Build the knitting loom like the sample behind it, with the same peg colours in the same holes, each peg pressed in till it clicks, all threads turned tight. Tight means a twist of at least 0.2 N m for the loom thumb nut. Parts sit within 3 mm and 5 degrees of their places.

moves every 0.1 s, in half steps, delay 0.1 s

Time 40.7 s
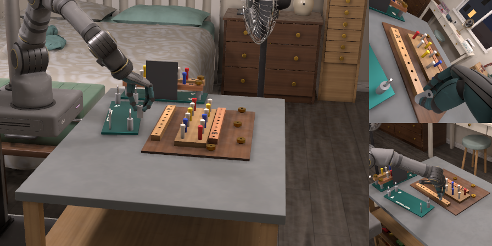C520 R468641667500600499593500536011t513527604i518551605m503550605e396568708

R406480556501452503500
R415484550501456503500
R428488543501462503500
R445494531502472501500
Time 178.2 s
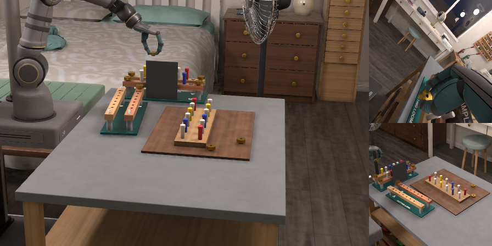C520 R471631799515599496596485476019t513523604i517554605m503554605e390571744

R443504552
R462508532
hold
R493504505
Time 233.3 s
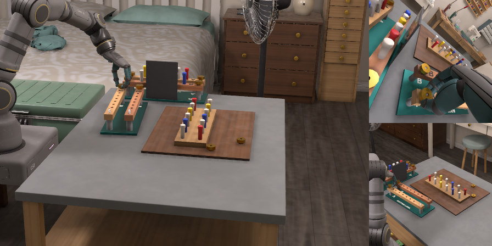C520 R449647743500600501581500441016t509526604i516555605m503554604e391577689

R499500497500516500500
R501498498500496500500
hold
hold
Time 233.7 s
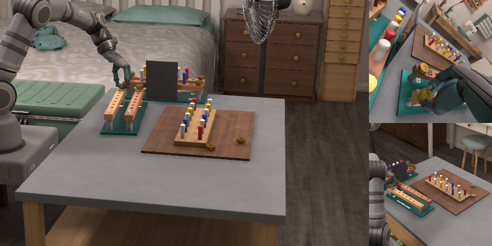C520 R449647743500600501579500438016t509526604i516555605m503554604e392578690

Rt512530485
hold
Rt508519493i501487496m500495498
Rt501503500i500498500m500499500
Rt500499500i500501500m500501500
Rt500499500i499502500m500502500
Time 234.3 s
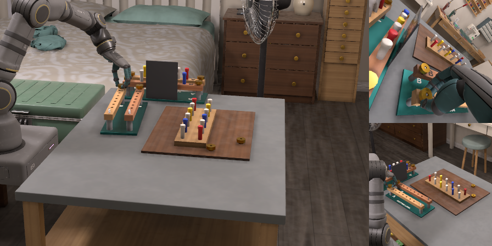C520 R449647742500600501580500441017t510525604i516556605m503554605e391577689

Rt500499500i499502500m500502500
Rt501498500i499502500m500503500
Rt502491500i500507500m500507500
Rt503492500i501507500m500506500
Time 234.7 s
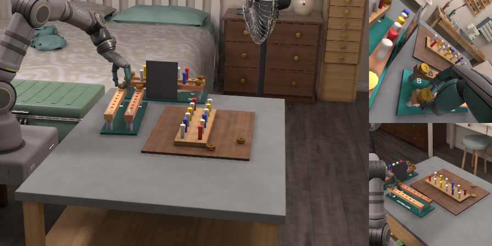C520 R449647743500600501580500440023t509522604i515559605m503557605e391577689

Rt503494500i502505500
Rt502499500i502500500
Rt501500500i501498500
R501496498i501498500
R499492497
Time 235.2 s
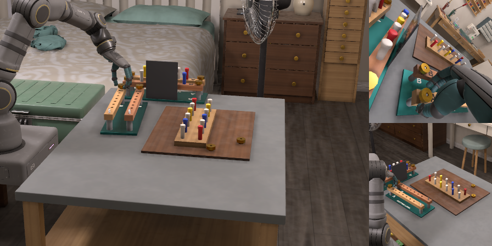C520 R449647743500600501580500440035t512516604i517564605m503562605e391577689

R499480497
R499476497
R501480498
hold
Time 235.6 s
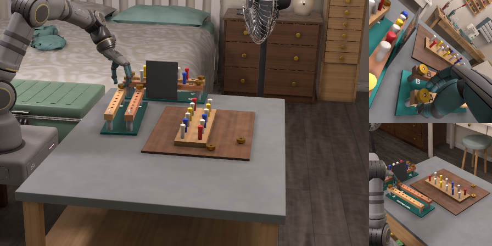C520 R449645742500600501580500440034t512516604i518563605m503562605e390577689

hold
hold
R513490486
R528482474500498500500
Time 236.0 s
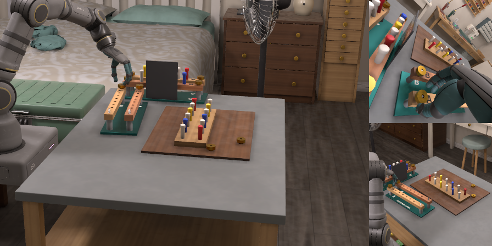C520 R449644743500600501580500440034t512516604i518563605m503562605e390577689

R553480450499494497500
R576486432497490496500
R592494418498486495500
R600496411496484494500
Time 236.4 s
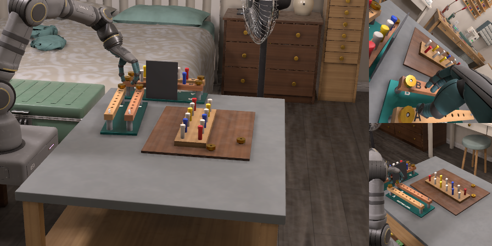C520 R458641735501600500582499443034t512516604i518563605m503562605e390576686

R602498405496484494500
R605500404496486494500
R604500406496486494500
R604500406496486494500
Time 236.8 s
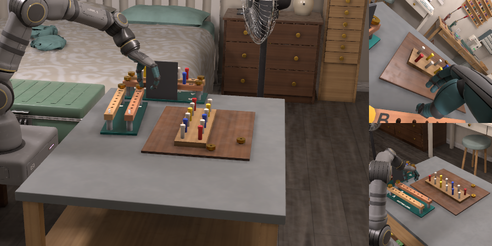C520 R475641720504600498587495450034t512516604i518563605m503562605e391575681

R604500406496484494500
R605500404499484493500
R605500404499484493500
R603500404499486493500
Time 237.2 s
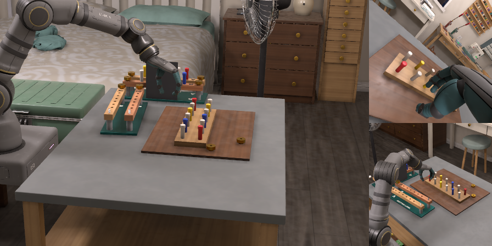C520 R492641704508600497591492458034t512516604i518563605m503562605e396577677

R602500405497486492500
R604500406497486492500
R604500406497484492500
R604500406499484493500
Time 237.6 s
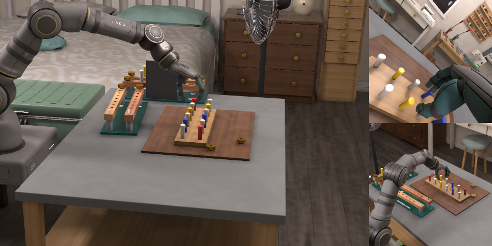C520 R509641689512599496593488466034t512516604i518563605m503562605e404581673

R604500406499484493500
R604500406499486493500
R603500408497486492500
R597504412497486492500
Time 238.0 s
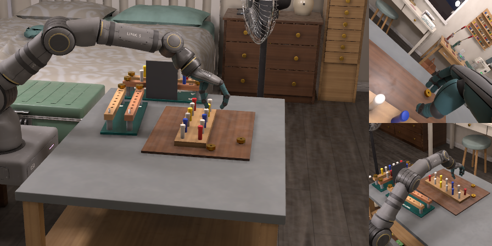C520 R526641674515599497595485475034t512516604i518563605m503562605e415591666

R580514423499488493500
R561528439499490493500
R542546456499492493500
R528558469498492495500
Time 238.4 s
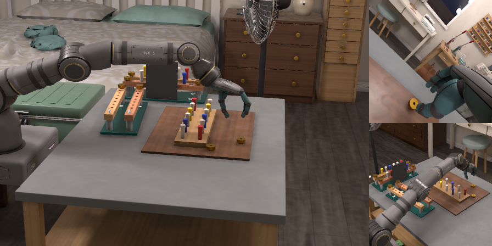C520 R539644662519598497596481481034t512516604i518563605m503562605e426608663

R520558481500492496500
R514548489
R509534495499496497500
R504520497
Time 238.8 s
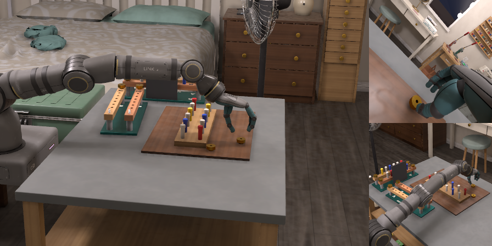C520 R543653659521598498597479485034t512516604i518563605m503562605e429617662

R501512498
hold
hold
hold
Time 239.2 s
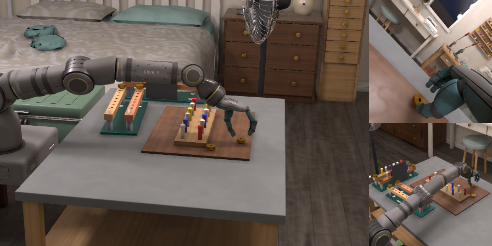C520 R543655659522598497597478486034t512516604i518563605m503562605e429617661

hold
R497508501t500505500i500495500m501496500
R496518500
R496524500m500496500
R496526500t500504500i500495500m500496500
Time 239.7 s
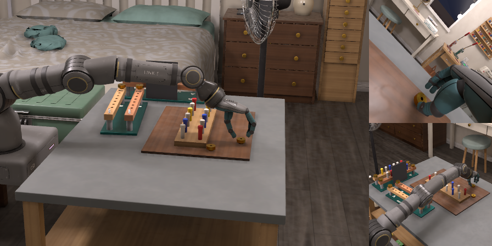C520 R543657659521598497597478486027t512519604i518559605m504559605e428617661

R498518499t500504500m500496500
Ri500496500m500496500
Rt501500500i500499500m500501500
Rt501504499i500497499m500501500
Rt501508498i499494498m500499499
hold
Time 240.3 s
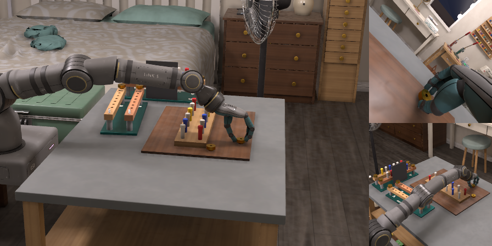C520 R542660659522598497597478486021t513522604i518556605m503556605e428616660

Rt501508498i499493498m500497499
hold
R498496499m500498500
R497490501
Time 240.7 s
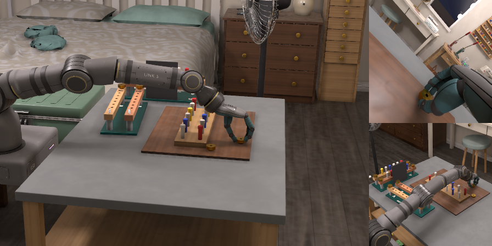C520 R542660659522598497597478486019t513523604i517555605m503555604e428616660

R493482501
R488476501
R484476501i500496499
R482476500i500495499m500498499e484466483
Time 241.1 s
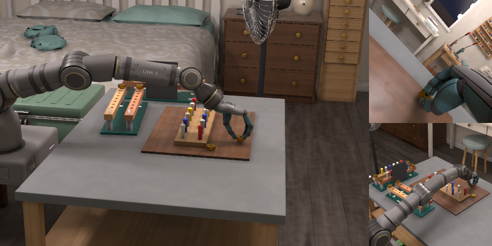C520 R541658659521598497597478486016t513525604i517553605m503555605e427614660

R487484500t500506499e487476485
Re494488490
hold
hold
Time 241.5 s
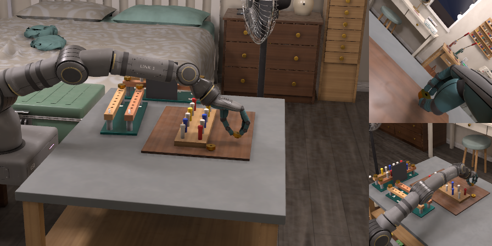C520 R539655659522598497597478486016t513525604i517553605m503555605e425609658

R488502501t500507498i500495499m500497500
R477508502
R467512504
R465516503t500507498i500494498
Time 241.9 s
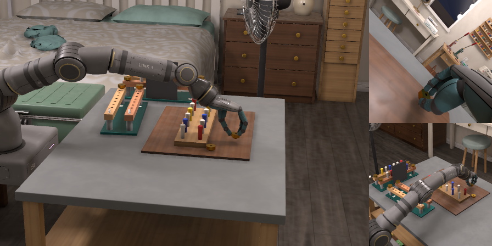C520 R537656660522598497597478486015t513526604i517553605m503554605e424607657

R472516502
R479514501
R488512501
hold
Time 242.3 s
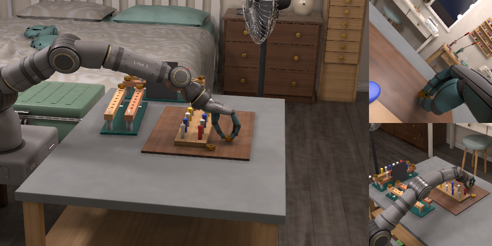C520 R533659660522598497597478486015t513526604i518553605m503554605e421601657

R498504499
hold
hold
Rt500504499i500497499m500498499
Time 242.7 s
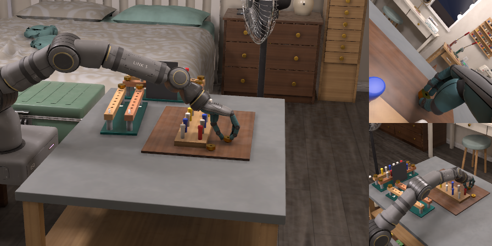C520 R533659660522598497597478486015t513526604i518553605m503554605e421600657

Rt500499500i500499500m500499500
Ri500501500m500501500
Rt500498500i500502500m500502500
Rt500498500i500503500m500503500
Rt500497500i500503500m500504500
Rt500494500i500508500m500508500
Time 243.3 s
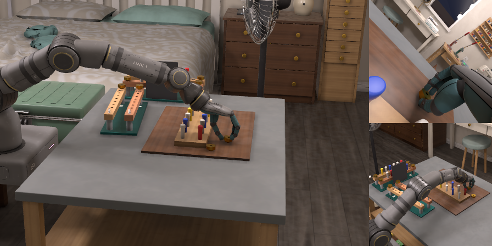C520 R533660660522598497597478486019t513524604i518555605m503556605e421600657

Rt500494501i500509500
Ri500506500m500504500
Rt500497501i500501500
hold
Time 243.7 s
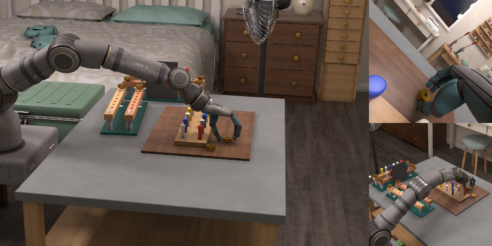C520 R533660660521598497597478486033t513518604i518564605m503563605e421601657

Rt500499500
hold
R500498500
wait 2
R498498499
hold
R498496499
hold
